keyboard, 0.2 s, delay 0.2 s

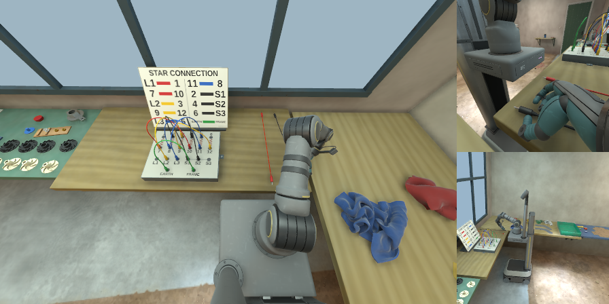R 338 651 279, 11 71 -70, -99 0 -15, 16, tips 14 19 90, 14 59 91, 5 36 62. Base. Head 0 57. Camera 664, 0 84 54, 100 0 0

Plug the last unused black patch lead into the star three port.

> a1 f6 s1 x8 thumb 1 0 0 index 1 -3 0
